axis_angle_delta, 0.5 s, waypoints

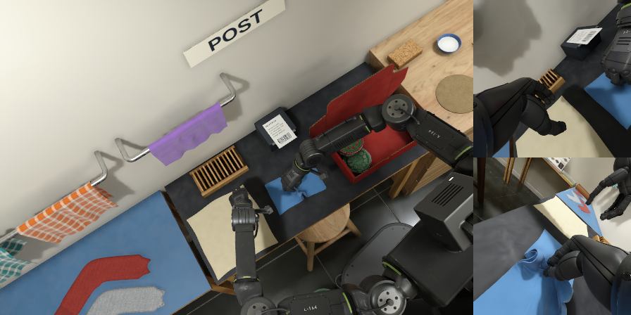R 505 112 15, -5 2 -100, 21 98 1, 0, tips 12 31 106, 17 41 105, 4 44 105, -11 39 102, -24 40 91. L 559 267 117, -2 -5 -100, -93 36 0, 43, tips 12 -12 105, 18 -68 105, 3 -68 105, -11 -67 102, -23 -69 92. Base. Camera 138 340 1502, 38 -10 -92, -67 -72 -19

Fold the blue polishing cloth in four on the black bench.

right position: 0.0 0.0 1.0; rotation: -0.81 0.53 0.26 0.1; thumb: 0.4 2.7 -1.2; index: -0.1 -1.4 -0.6; middle: 0.1 -0.6 -0.3; ring: 0.0 0.0 0.0; little: 0.0 0.0 0.0
left position: 0.0 0.0 0.0; gripper: 4.4; thumb: 0.0 0.0 0.0; index: 0.0 0.0 0.0; middle: 0.0 0.0 0.0; ring: 0.0 0.0 0.0; little: 0.0 0.0 0.0
base: 0.0 0.0 0.0
